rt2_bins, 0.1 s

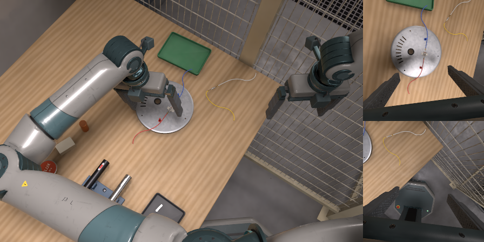R 437 -63 179, 0 0 -100, 0 -100 0, 128. L 509 296 92, -6 -27 -96, -32 -91 28, 128. Camera 78 322 1041, 38 -9 -92, -9 -99 6

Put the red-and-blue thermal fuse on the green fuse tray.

0 128 128 128 128 128 128 0 133 122 130 133 126 121 0
